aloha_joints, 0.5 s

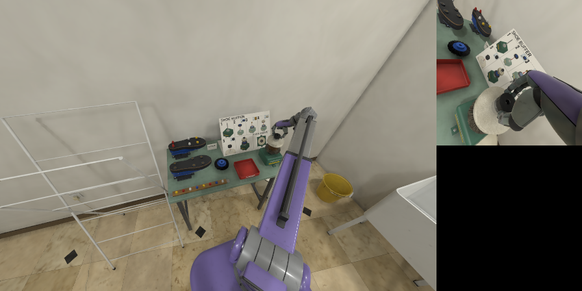R joints 49 94 239 36 -86 -79, 609 -477 244, 0 0 -100, 87 49 0, 38, tips 16 19 122, 25 72 123, 6 73 123, -8 28 64, -17 31 56. Torso joints 697. Base. Camera 33 142 881, 67 -23 -70, -33 -95 0
[0.860, 1.636, 0.239, 0.633, -1.502, -1.370, 0.41, 0.016, 0.019, 0.122, 0.025, 0.072, 0.123, 0.006, 0.073, 0.123, -0.008, 0.028, 0.064, -0.017, 0.031, 0.056, 0.697, 0.000, 0.000, 0.000]

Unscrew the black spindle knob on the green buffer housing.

[0.774, 1.646, 0.154, 0.218, -1.039, -0.371, 0.54, 0.016, 0.015, 0.122, 0.023, 0.080, 0.123, 0.006, 0.080, 0.123, -0.008, 0.030, 0.074, -0.017, 0.032, 0.068, 0.697, 0.000, 0.000, 0.000]
